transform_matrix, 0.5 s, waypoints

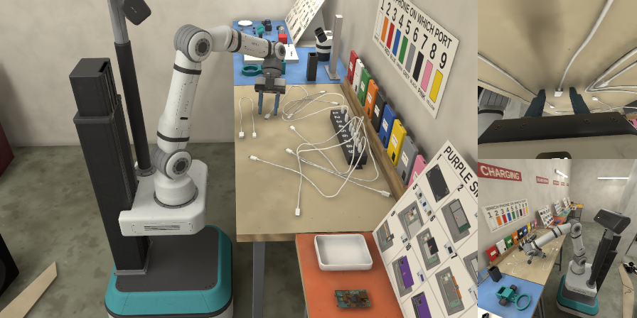R 405 158 17, -13 -64 -76, 98 -20 -1, 46. Base. Camera 280 -1175 772, 1 81 -59, 100 -2 -1
matrix: 0.148 0.980 -0.134 0.405 0.744 -0.200 -0.637 0.158 -0.651 -0.005 -0.759 0.017; gripper: 0.046
base: 0.000 0.000 0.000

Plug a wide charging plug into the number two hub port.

matrix: 0.148 0.980 -0.134 0.405 0.744 -0.200 -0.637 0.159 -0.651 -0.005 -0.759 0.035
